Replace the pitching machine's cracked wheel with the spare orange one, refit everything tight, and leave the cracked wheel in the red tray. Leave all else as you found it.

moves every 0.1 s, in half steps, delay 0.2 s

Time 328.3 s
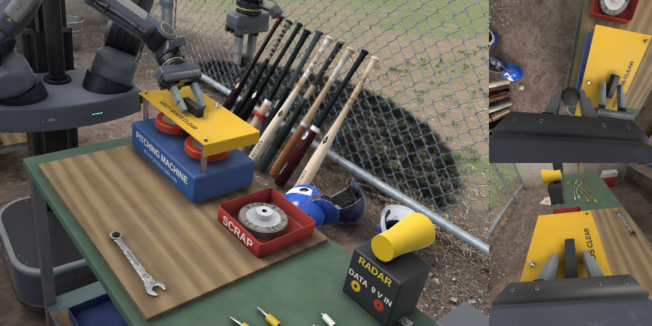C530 R480635549550557435420500439048e385559577 L509606571500600500425500433032e442552611

R458444507500494500500 L444544474
R442452496500486502500 L438556471
R423464484502476502500 L446568474
R412480475502468502500 L465568483
R410488471502462502500 L481556491500498500500
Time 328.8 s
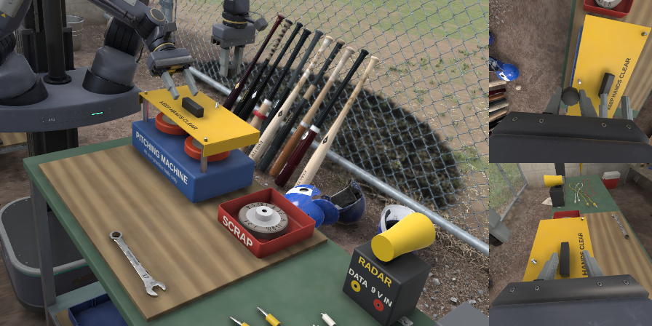C530 R471624550554558439425500434048e369549573 L498618565500600500425500434032e433550609

R408490473502458502500 L492542497
R408490473500458500500 L496520500
R408490473500460498500 L498506502
R416490476500466498500
R426492482500474498500
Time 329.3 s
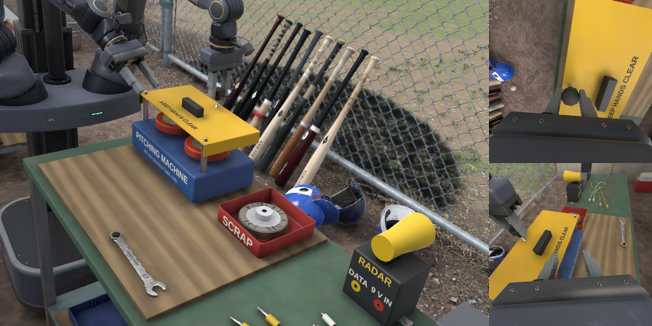C530 R445621541573558465456500410048e337542566 L494629563500600500426500433032e432551607

R447494486500484498500
R465496491500492500500
R484498495500496500500
hold
R498502500
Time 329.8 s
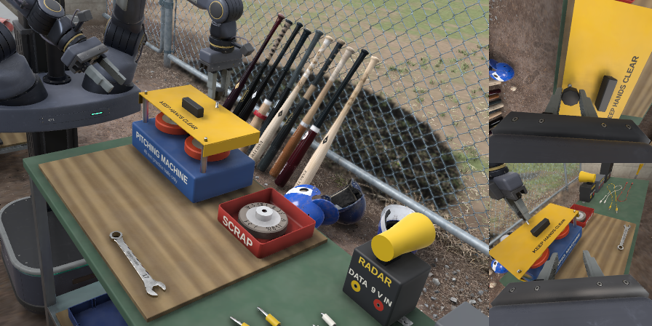C530 R432619537578557475469500405048e323541568 L495629563500600500426500433032e432551607

hold
hold
hold
hold
hold
R500498502
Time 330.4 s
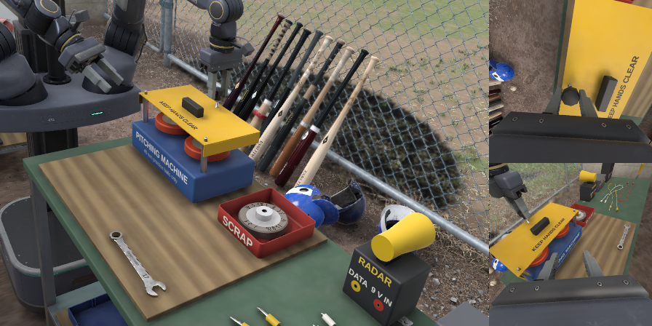C530 R432619537578557475470500405048e323541568 L495629563500600500426500433032e432551607

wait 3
L498508502500494500500e495506486
L500518502500488500500e490512479
L498522500500484500500
L498518502498484500500
L498512502
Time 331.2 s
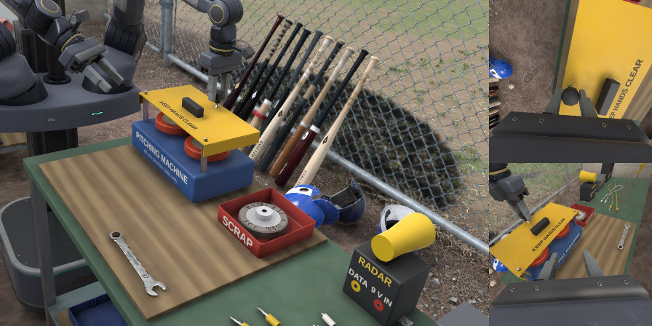C530 R432619537578557475470500405048e324541568 L495633563500600500432500427032e431553604

L498506500500504500500
L498504502500544500500
L498504502500584500500
L498504502500604500500
L498504502500612500500
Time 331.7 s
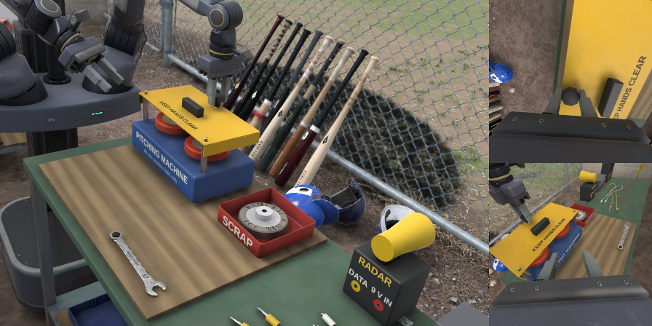C530 R432619537578557475470500405048e324541568 L495634563500600500415500447032e433552606

L498504502500612500500
L498504500500610500500
L498504500500610500500
L498504500500612500500
L498504502500610500500
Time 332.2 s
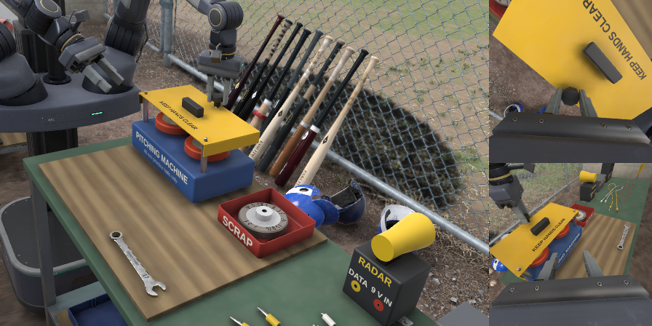C530 R432619538578557475470500405048e324541568 L495634563500600500410500543032e440550613

L498504502500612500500
L498504502500610500500
L498504500500612500500
L498504500500612500500
L498504500500608500500
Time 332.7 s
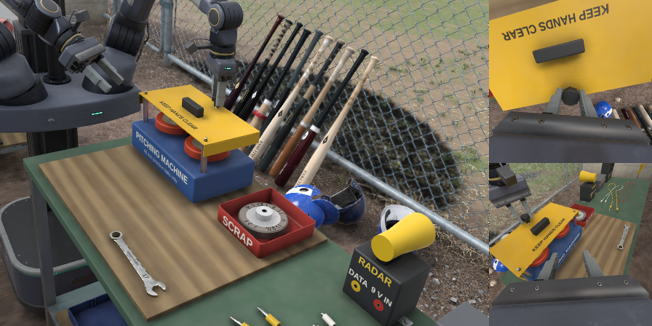C530 R432619537578557475470500405048e324541568 L495634563500600500497500600032e446549619

L498504502500610500500
L498504502500614500500
L498504502500612500500
L498504502500610502500
L498504502500610500500
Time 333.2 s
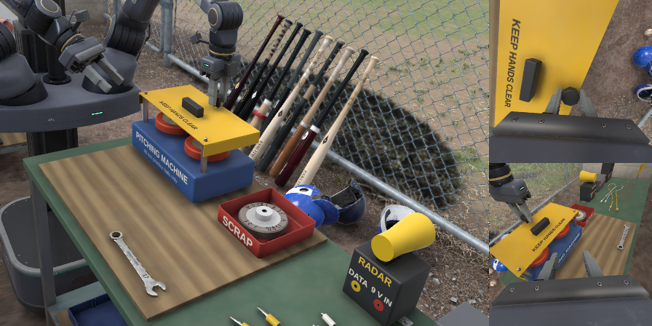C530 R432619537578557475470501405048e324541568 L495634563500600500576500565032e451550623

L498504500500612500500
L498504500500612500500
L498504502500610500500
L498504502500610500500
L498504502500610500500
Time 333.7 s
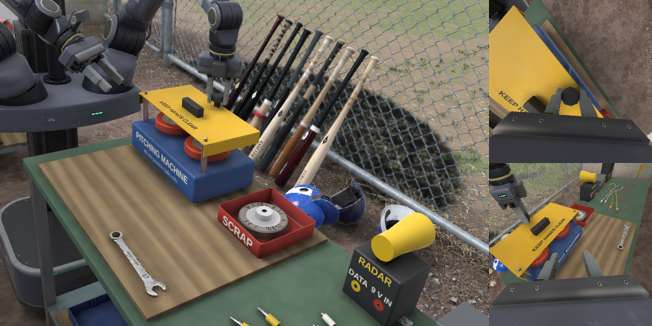C530 R432619538578557475470500405048e324541568 L495634563500600500596500471032e456551627

L498502502500612500500
L498500502500610500500
L498500502500610500500e510506503
L498498502500612500500
R498498502 L498496500500612500500
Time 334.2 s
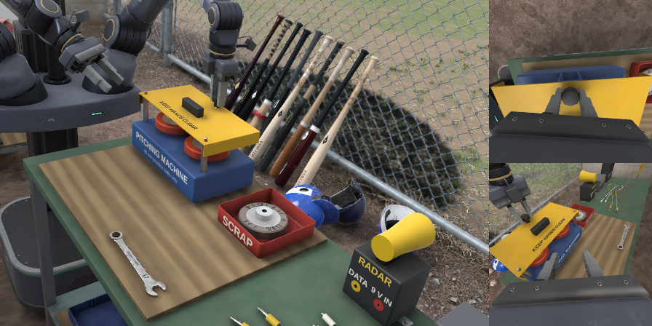C530 R432619538578557475470501405048e324541568 L495634563500600500519500402032e459553630

L498494500500610500500
L498494500500610500500
L498492502500602500500
L498492502500566500500
hold
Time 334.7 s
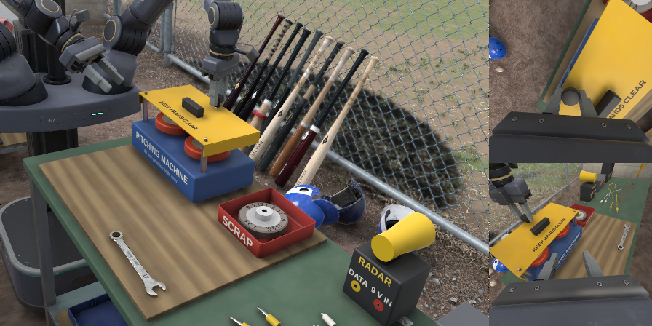C530 R432619538578557475470500405048e324541568 L495634563500600500436500423032e463555632

hold
hold
L498494500
L498498500500500500510
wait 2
L498500502
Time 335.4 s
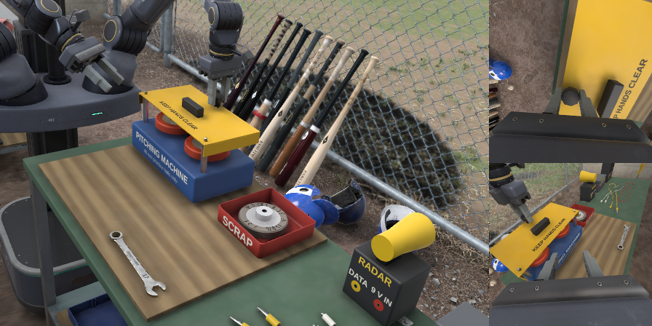C530 R432619538578557475470500405048e323541568 L495634563500600500428500431041e463555632

L498502502500492500500
L498500502500456500500
L498498502500416500500
L498498500500396500500
L498498500500392498500
